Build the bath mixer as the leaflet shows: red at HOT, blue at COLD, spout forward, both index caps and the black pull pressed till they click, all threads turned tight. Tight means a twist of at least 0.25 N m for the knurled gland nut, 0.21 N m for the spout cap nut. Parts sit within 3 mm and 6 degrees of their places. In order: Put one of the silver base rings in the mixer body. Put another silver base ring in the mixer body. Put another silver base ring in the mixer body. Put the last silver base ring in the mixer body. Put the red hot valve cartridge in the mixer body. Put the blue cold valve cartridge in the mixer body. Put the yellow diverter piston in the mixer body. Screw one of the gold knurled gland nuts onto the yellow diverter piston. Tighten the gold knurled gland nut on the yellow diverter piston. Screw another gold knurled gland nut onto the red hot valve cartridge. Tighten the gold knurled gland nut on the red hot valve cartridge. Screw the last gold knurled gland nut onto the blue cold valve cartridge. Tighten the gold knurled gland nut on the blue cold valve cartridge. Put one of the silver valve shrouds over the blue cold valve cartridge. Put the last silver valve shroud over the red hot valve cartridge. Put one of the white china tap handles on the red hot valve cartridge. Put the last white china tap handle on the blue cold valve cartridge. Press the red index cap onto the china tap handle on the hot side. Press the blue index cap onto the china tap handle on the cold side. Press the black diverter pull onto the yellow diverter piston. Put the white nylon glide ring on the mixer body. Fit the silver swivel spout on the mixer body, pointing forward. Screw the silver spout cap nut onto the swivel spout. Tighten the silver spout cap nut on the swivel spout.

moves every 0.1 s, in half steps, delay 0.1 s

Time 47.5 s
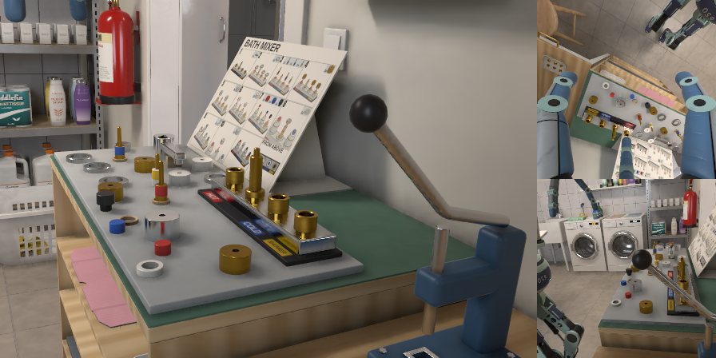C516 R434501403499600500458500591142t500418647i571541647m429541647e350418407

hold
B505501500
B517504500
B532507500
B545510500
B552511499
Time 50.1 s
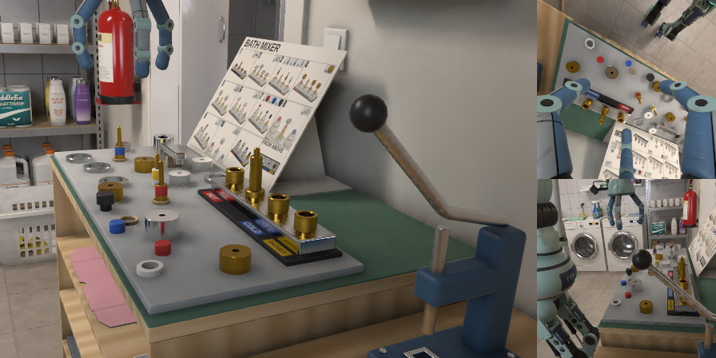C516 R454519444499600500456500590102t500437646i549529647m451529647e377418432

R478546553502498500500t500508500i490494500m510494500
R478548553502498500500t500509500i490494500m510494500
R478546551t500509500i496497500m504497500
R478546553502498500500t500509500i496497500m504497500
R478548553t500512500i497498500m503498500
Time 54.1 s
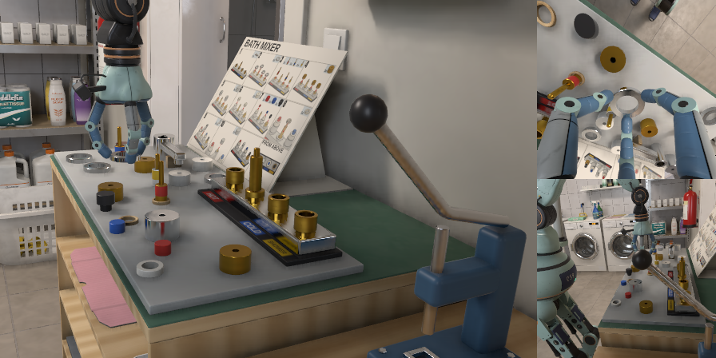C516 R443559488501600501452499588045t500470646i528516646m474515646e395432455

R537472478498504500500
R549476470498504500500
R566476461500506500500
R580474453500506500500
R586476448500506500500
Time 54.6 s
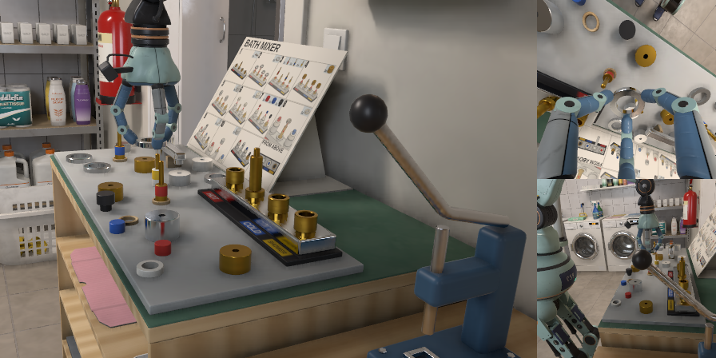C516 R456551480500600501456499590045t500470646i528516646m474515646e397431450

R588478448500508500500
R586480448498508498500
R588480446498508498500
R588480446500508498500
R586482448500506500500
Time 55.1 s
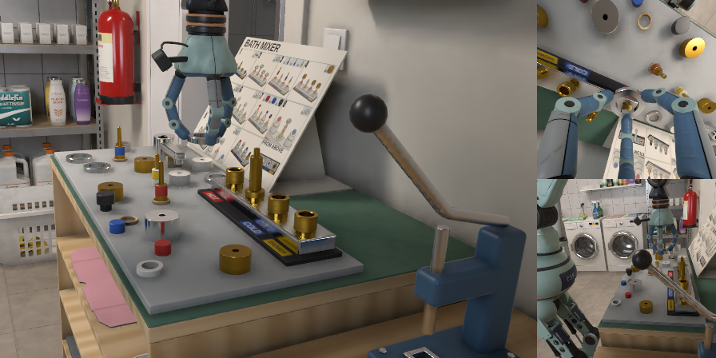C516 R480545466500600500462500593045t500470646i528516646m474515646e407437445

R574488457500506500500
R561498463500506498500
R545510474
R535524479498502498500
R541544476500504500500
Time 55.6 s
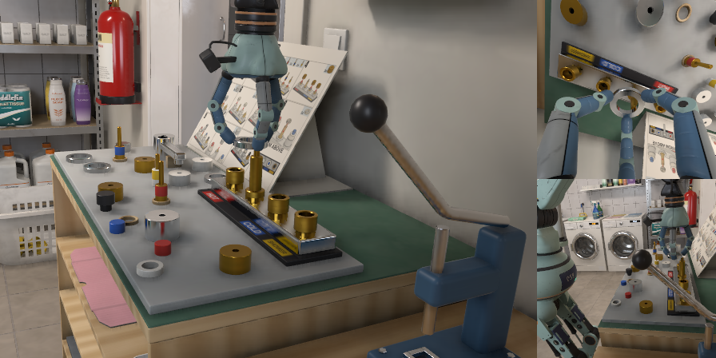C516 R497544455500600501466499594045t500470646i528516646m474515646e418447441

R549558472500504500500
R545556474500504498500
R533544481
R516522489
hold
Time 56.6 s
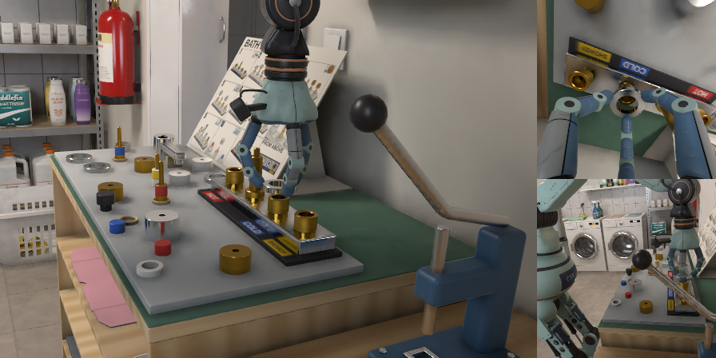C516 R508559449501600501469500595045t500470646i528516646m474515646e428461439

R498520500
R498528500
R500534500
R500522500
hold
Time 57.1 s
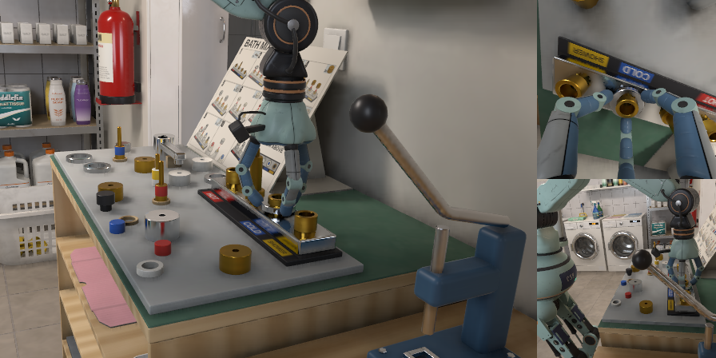C516 R508566448500600501469500595045t500470647i527516646m473515646e430464439

R500500500
hold
Rt500510497i488493496m512493495
Rt500503499i496497499m504498499
Rt500499500i501500500m499500500
Rt500497500i503502500m497501500
Rt500495500i504503500m496502500
Ri503502500
hold
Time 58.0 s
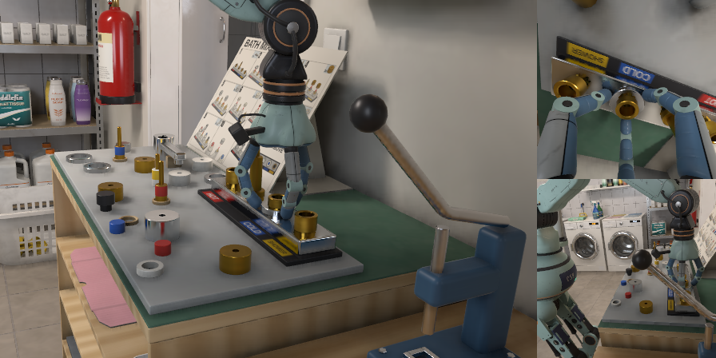C516 R508566448501600501469500595052t500466647i530518646m471516646e430465439

Ri502501500
hold
hold
R496470504
R488438510t500497500i504502500m498502500
R471422523i502500500
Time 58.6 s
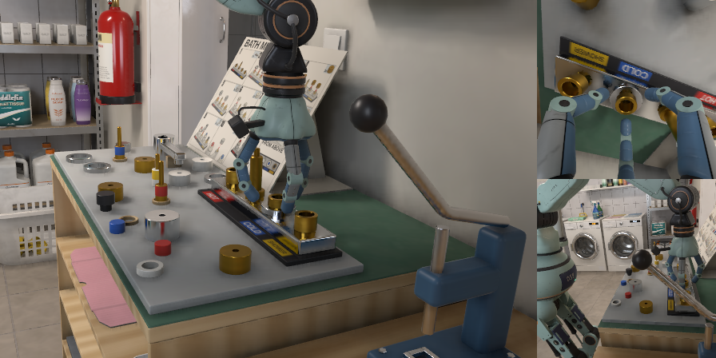C516 R507562449501600501469500595057t500464647i532519646m469517646e429463439

R455420536m498502500
R453430536
R459444532
R467464527
R471480525
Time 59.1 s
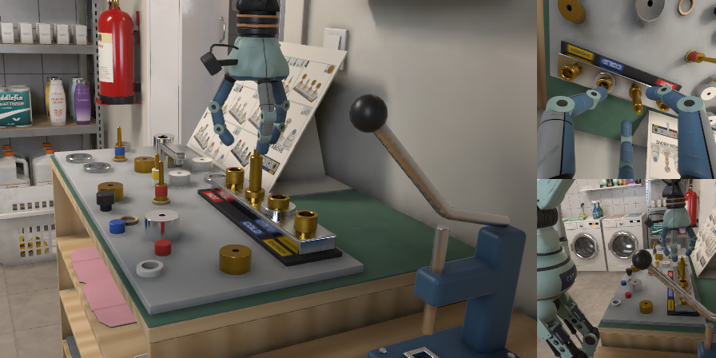C516 R496544457501600500469500595062t500461647i534519646m466519646e418448441

R469494525
R463502530
R446508544500500502500
R428510559
R417512569
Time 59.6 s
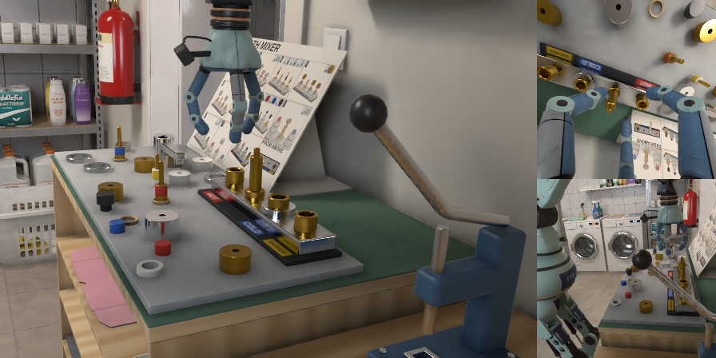C516 R485543467500600500469500595062t500461647i534519646m466519646e412442445

R417512569
R415514570
R415514570
R415514570
R415512568
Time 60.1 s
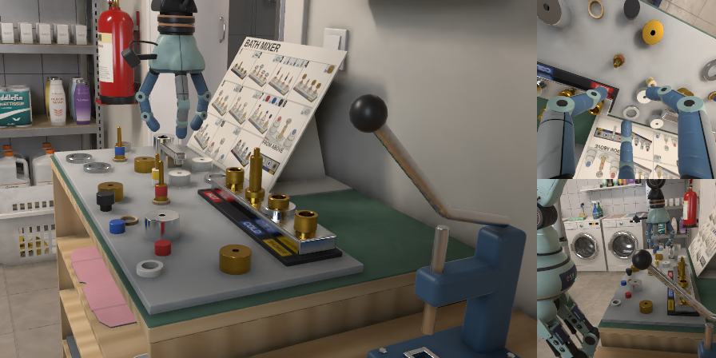C516 R462547486501600500469500595062t500461647i534519646m466519646e400435452

R415512568
R417512567
R415514570
R417514567
R417514567
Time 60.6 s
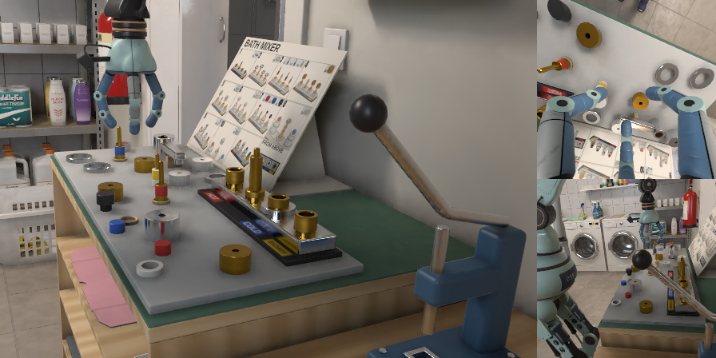C516 R439551505501600500469501595062t500461647i534519646m466519646e391432459

R419512567
R419512567
R423512563
R444512544
R463516530
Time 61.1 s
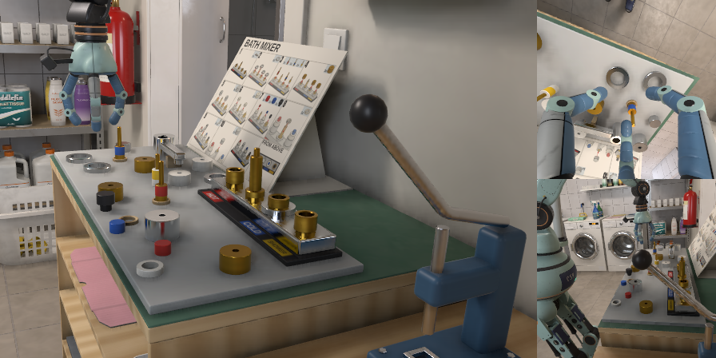C516 R418554523501600499469501595062t500461647i534519646m466519646e384432468

R467536527
R461556532
R463558532
R471548525
R485528513
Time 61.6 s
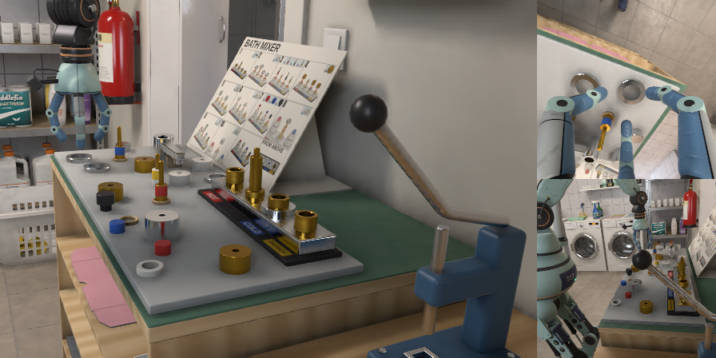C516 R409564530501600499469501595062t500461647i534519646m466519646e383438477

hold
hold
hold
hold
R500514500
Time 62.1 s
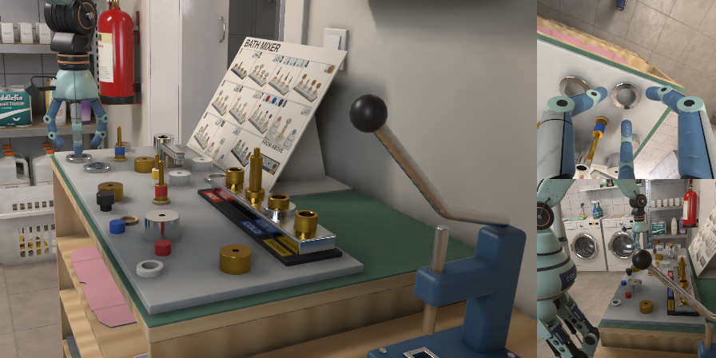C516 R407568532501600500469500595062t500461647i534519646m466519646e383440480

R502526500t500505500i496498501m504498500
R502528500
R500526500t500505500m504498500
Rt500505500i495497500m504498500
R500504500t500505500i495497500m504498500
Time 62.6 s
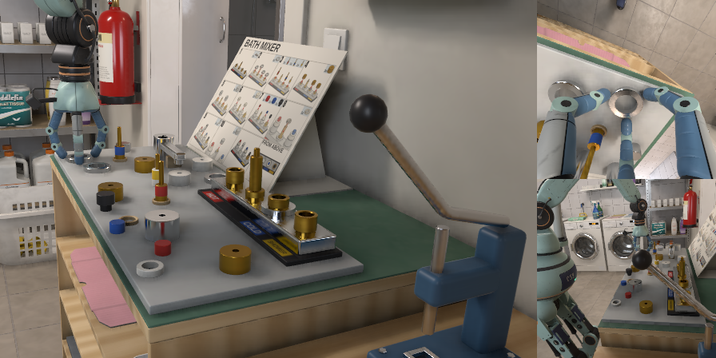C516 R407574532500600500469500595053t500466647i531517647m470517646e384443482

Rt500500499m504498500
R502504500500500500500t500498500i495497500m499500500
Ri498499500m499500500
Rt500507499i492496498m506496498
Rt500513497i486493495m513492496
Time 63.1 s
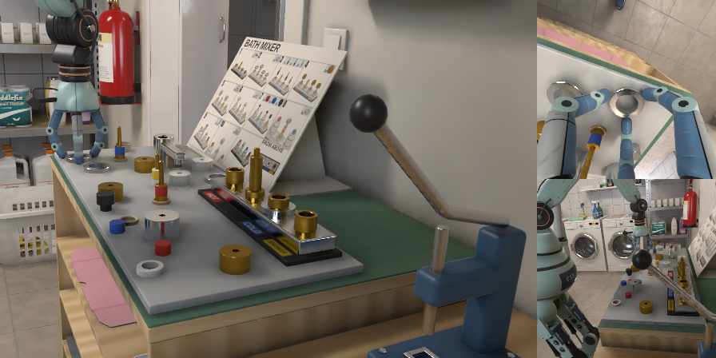C516 R407574532500600500469500595052t500466647i530517647m471517647e385443482

Rt500516495i481490493m518490493
Rt500513495i482490493
hold
R502498498
R508472496500502500500
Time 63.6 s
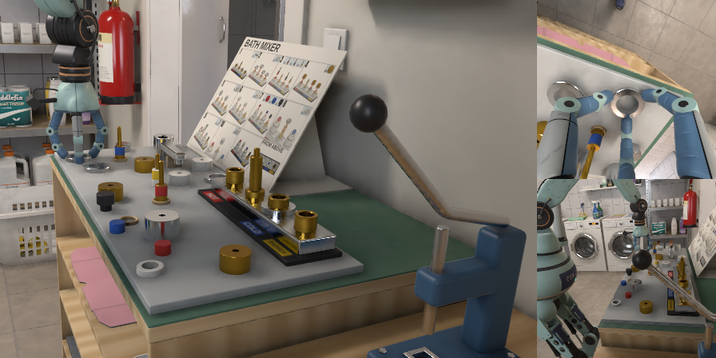C516 R407574532500600500469500595046t500470646i528516646m474516646e385443482

R516442491
R531422481500502500500
R543418472500502500500
R543434474500504500500
R539458478
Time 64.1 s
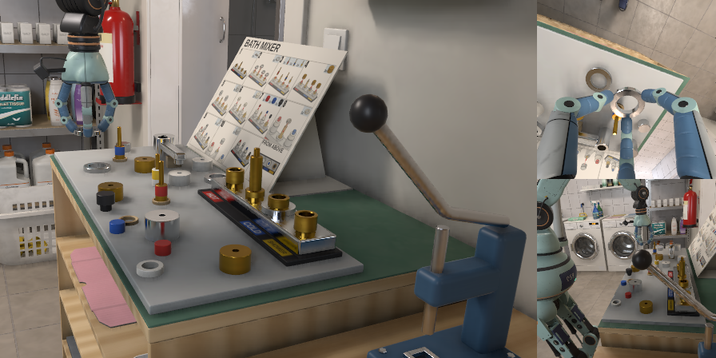C516 R415557527500600501471499596046t500470646i528516646m474515646e384435473

R543480478498504500500
R555494470498504500500
R572502459500504500500
R586504448500506500500
R594504444500508498500
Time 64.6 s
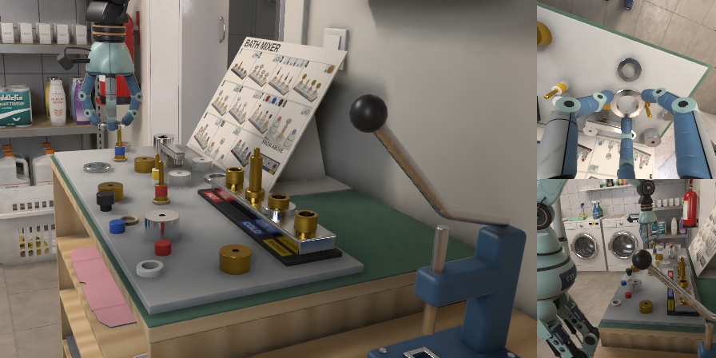C516 R430553518499600501475499597046t500470646i528516646m474515646e388434467

R596502444500508498500
R594502446498506498500
R594504446498506498500
R594506446500508500500
R592506446500508500500
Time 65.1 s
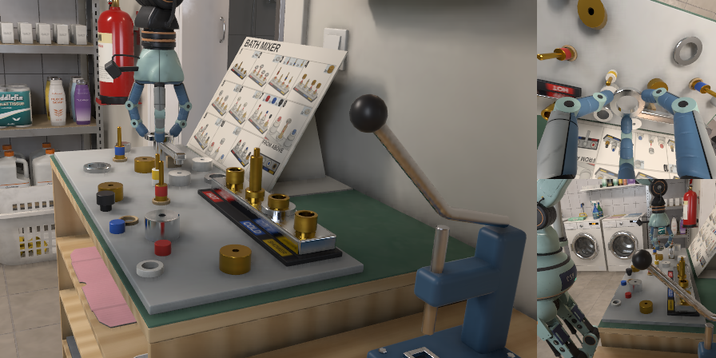C516 R456554503500600500482500598046t500470646i528516646m474515646e399438462

R594506444500506498500
R594508446500506498500
R592508446498508498500i484489494m517491493
R588508448498506498500
R568508459500504498500
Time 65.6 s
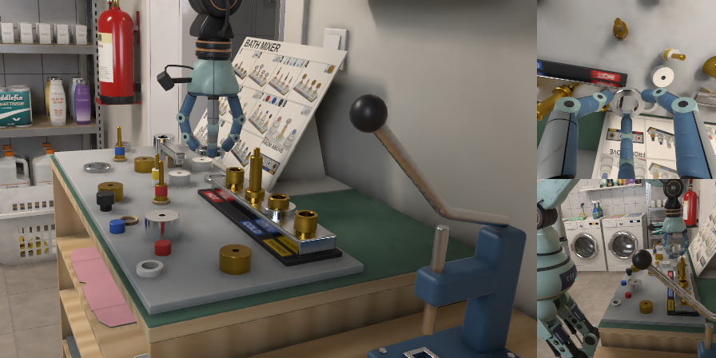C516 R481556488499600500488500599046t500470646i528516646m474515646e412448457

R545508474500504498500
R523506487
hold
hold
hold
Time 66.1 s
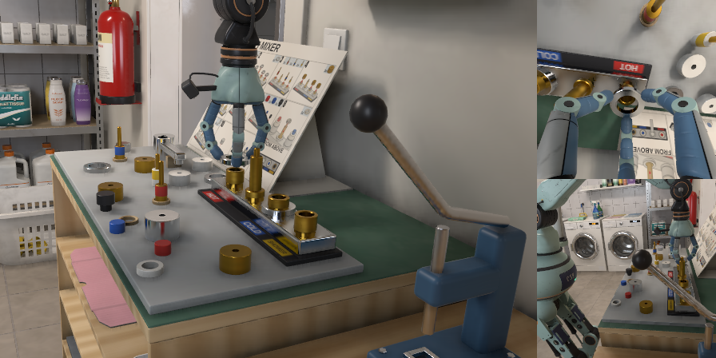C516 R489558483500600500490500600046t500470646i528516646m474516646e419454455

hold
R500508500
R502516498
R502520498
R500520500
R498526500
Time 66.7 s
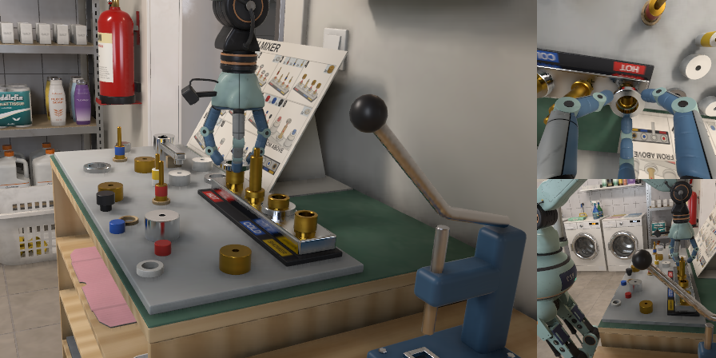C516 R490560483500600500490500600046t500470646i528516646m474516646e419455455

R500532500
R500524500
hold
hold
Rt500510497i488493496m513493495
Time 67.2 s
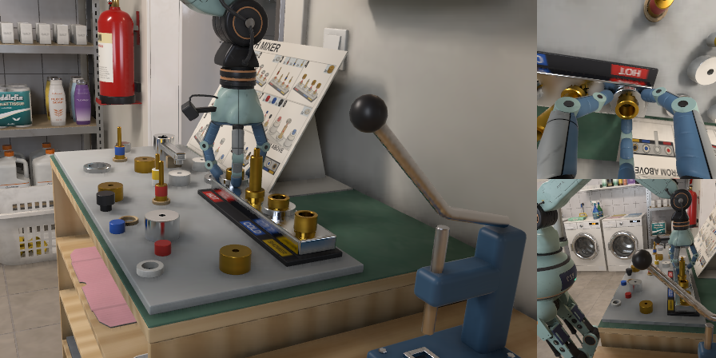C516 R490566483500600500490500600046t500470646i528516646m474515646e421458455

Rt500503499i496497499m504498499
Rt500499500i501500500m499500500
Rt500497500i503502500m497502500
Rt500496500i503502500m497502500
hold
Ri502501500
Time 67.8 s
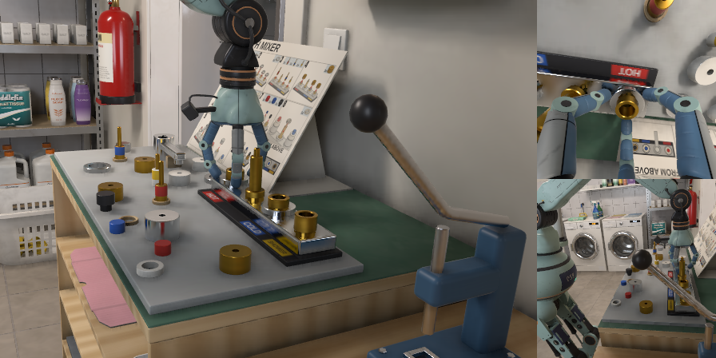C516 R490566483500600500490500600053t500466646i531517646m471517646e421457455

Ri502501500
hold
Ri502501500
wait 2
R500474500
R498450504t500497500i503501500m497502500
R494452512i501501500
R491468524t500497500
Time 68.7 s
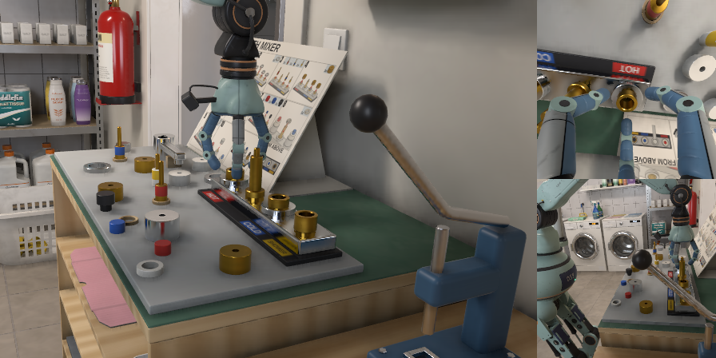C516 R489561483500600500490500600057t500464646i534519646m470518646e419455455

R484484547m498501500
R477492563
R476502557
R482510545
R484530543
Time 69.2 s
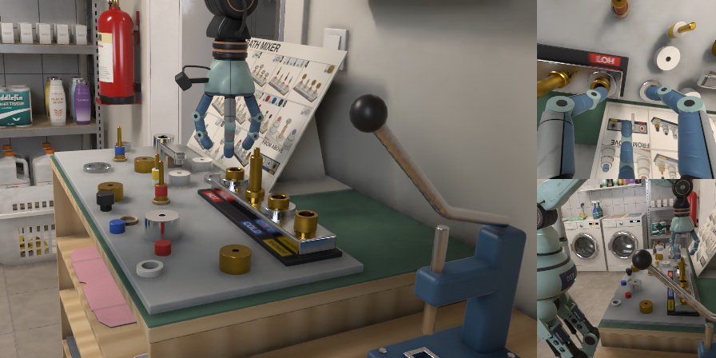C516 R485556495500600500490500600062t500461646i534520646m467520646e416454460

R482548549
R484550545
R485540537
R491524518
R496508506
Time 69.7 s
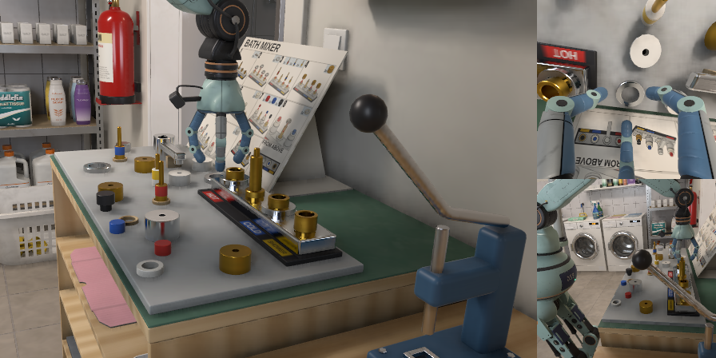C516 R481567507500600499490501600062t500461646i534520646m466520646e417460467

hold
hold
R502514500
R502528498t500504500i496498500m504497500
R500530498
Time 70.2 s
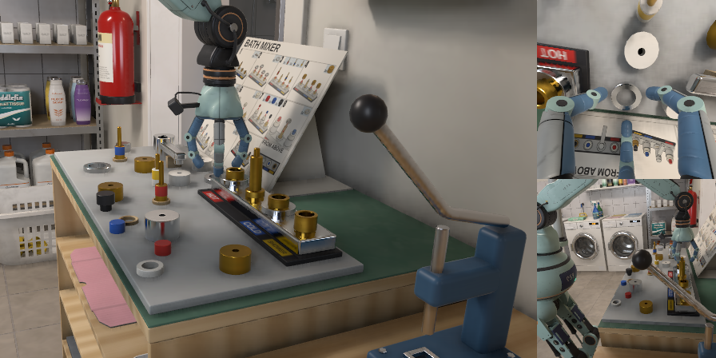C516 R480570507500600500490500600062t500461646i534520646m466520646e417462468

R500522500t500505500
R500514500t500504500i496498500m504498500
Rt500504500m504498500
R500502500t500504500
Rt500505500i497498500m504498500
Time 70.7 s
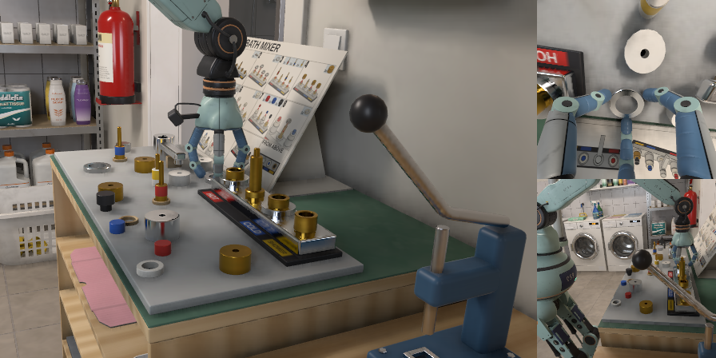C516 R480574507500600500490500600050t500468646i530518646m472516646e418464469

R500502500500500500500t500499500i496498500m499500500
hold
Rt500503499m504497499
Rt500510497i491495497m511494496
Rt500515496i485491495m517490494
Rt500514495i483490493m517490493
R502498498t500513496
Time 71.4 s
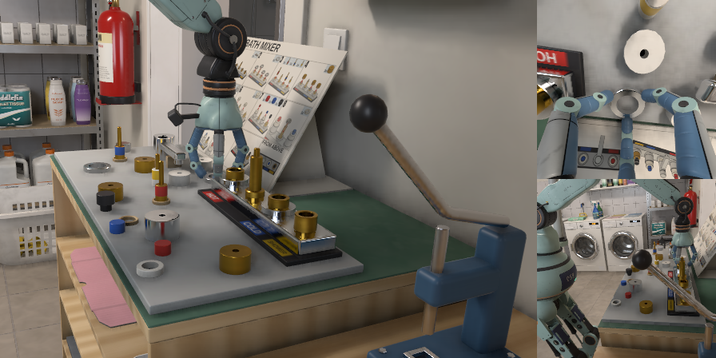C516 R480574507500600500490500600045t500471646i528516646m475516646e418464469

R506474492
R509448484
R515432465i484491494
R520432451
R518448457
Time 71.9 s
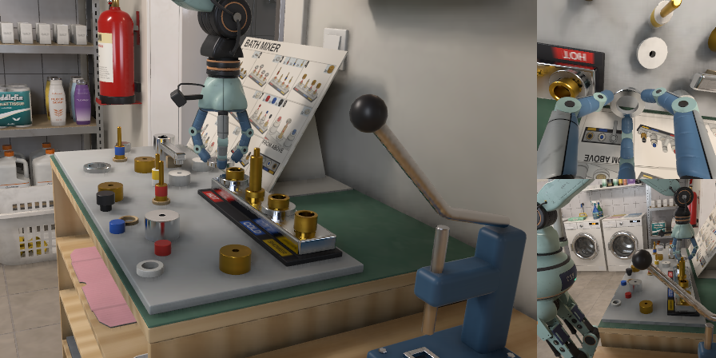C516 R483562502500600500490500600045t500471646i528516646m475516646e417459465

R515466467
R518468459
R526460445
R533454431
R535450425
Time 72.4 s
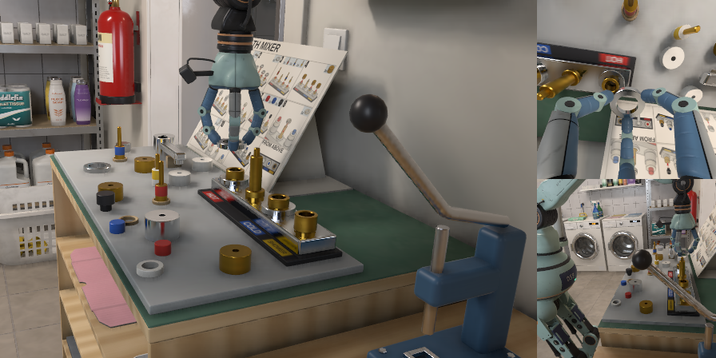C516 R488551489500600500490500600045t500471646i528516646m475516646e416452457

R531456429
R526466439
R522480453
R518494459
R516508461
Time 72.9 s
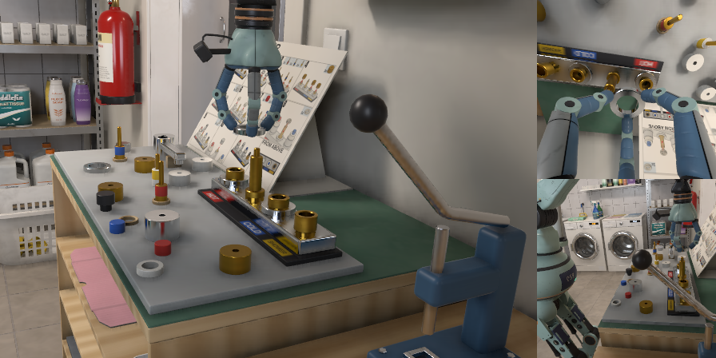C516 R496542472500600501490499600045t500471646i528516646m475516646e418449449

R516510461
R511506476
Ri483492494m515489494
hold
hold
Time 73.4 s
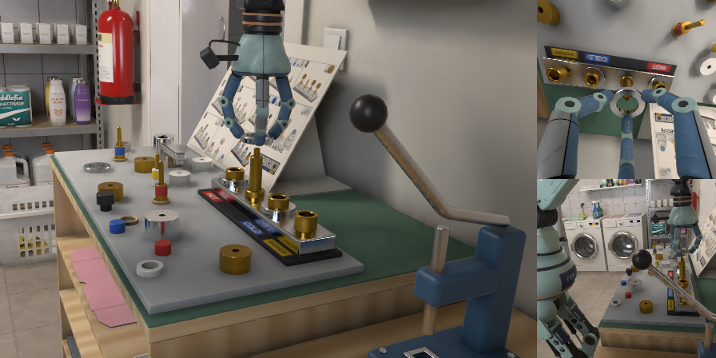C516 R498544466500600500490500600045t500471646i527516646m474515646e420451445

R500512500
R500526500
R502542500i485491494m517491493
R500556500
R500564500
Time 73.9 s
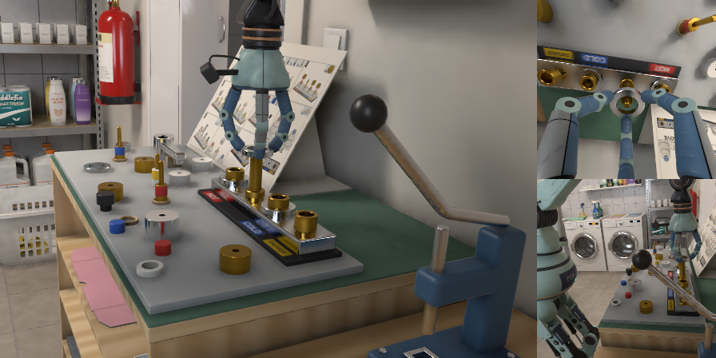C516 R499551466500600500490500600045t500471646i527517646m474515646e421453446

R500562500
R500548500
R500532500
R500524500
R498522500
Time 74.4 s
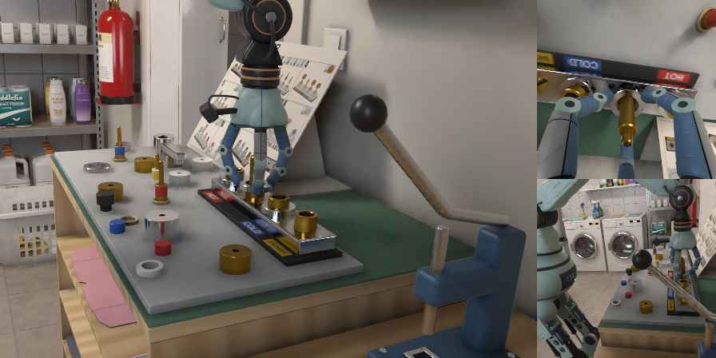C516 R499564466500600500490500600045t500471646i527516646m474516646e425459447

R498514500
R500504500
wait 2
Rt500507498i492495498m509495497
Rt500499500i499500500m501500500
Rt500498500i502501500m498501500
Rt500496500i503502500m496502500
Rt500496500i504502500
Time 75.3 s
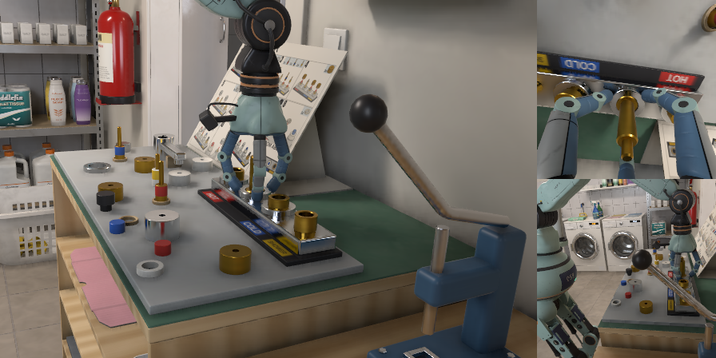C516 R499566466500600500490500600048t500469646i528517646m473516647e426460447

Ri503502500
Rt500497500i503502500
hold
Rt500498500i502502500
hold
Ri502501501
Rt500498501
hold
R498486502
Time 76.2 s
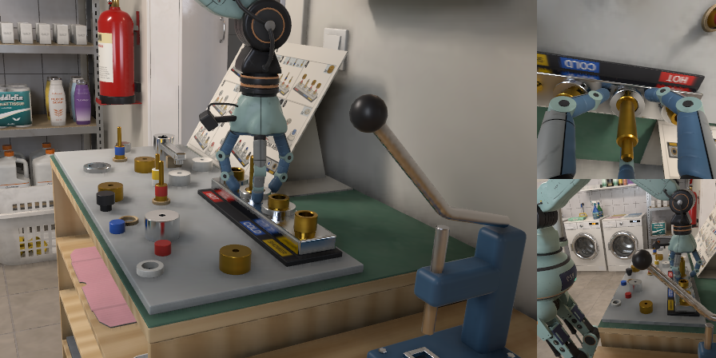C516 R499566466500600500490500600056t500464646i532519646m470518646e426460447

R496456504t500499500
R490430506t500497500m497502500
R480422511t500498500
R473440517m497501500
R471468519i501500500
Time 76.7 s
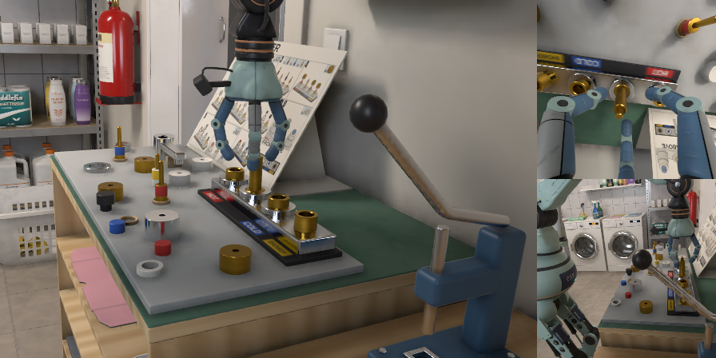C516 R495552468501600500490500600061t500462647i533520646m467519646e421453447

R459494526
R440506539
R422510551
R410514558
R410514558
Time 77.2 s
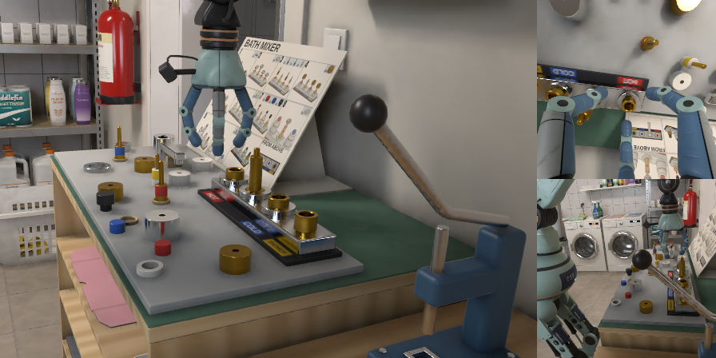C516 R480551478501600500490500600062t500462647i534520646m466519646e412444450

R410514558
R410516556
R410518556
R410520558
R410524558
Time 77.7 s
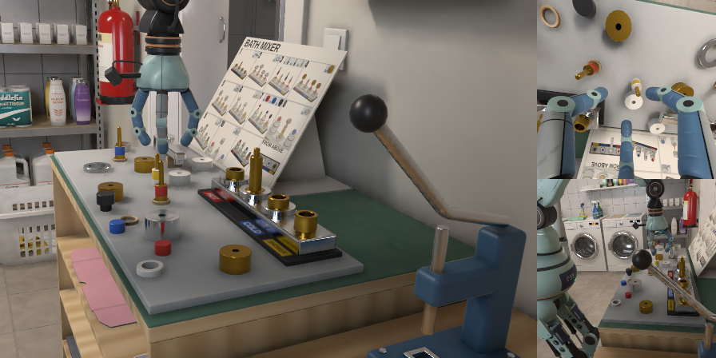C516 R455556494501600500490500600062t500462647i534520646m466519646e401437457

R412526556
R412526558
R412528558502500502500
R414530554
R426530545
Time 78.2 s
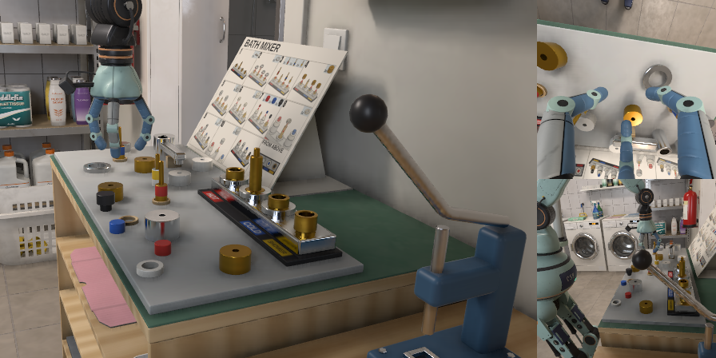C516 R432563509501600500490500600062t500462647i534520646m466519646e393436465

R441528536
R465518523
R486506511
hold
hold
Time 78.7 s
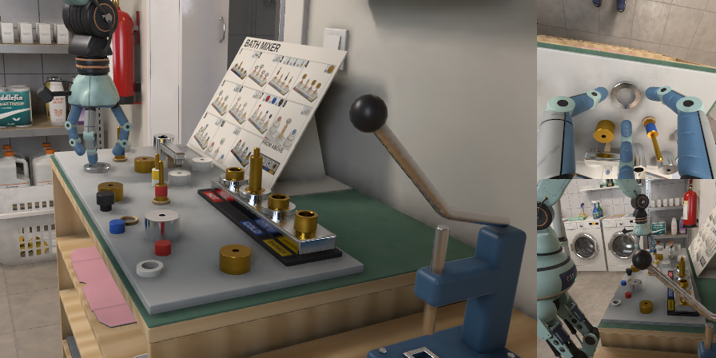C516 R421568516500600500490500600062t500462647i534520646m466519646e389438471

hold
R502514498
R502528498t500505500i496497500m504498500
R500530500
R500524500t500505500m504498500
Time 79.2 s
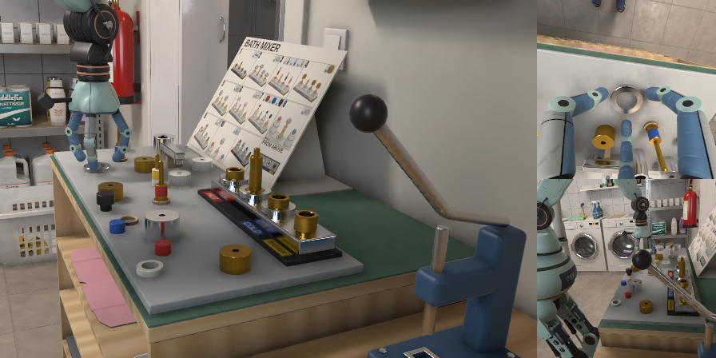C516 R421572516500600500490500600058t500464647i532519646m468518646e391439473

R500514500t500505500i496498500m504498500
Rt500505500i496498500m504498500
Rt500505500m504498500
Rt500506500i499499500m499500500
R500504502i501500500m499500500
Rt500505499i495497499m505497499
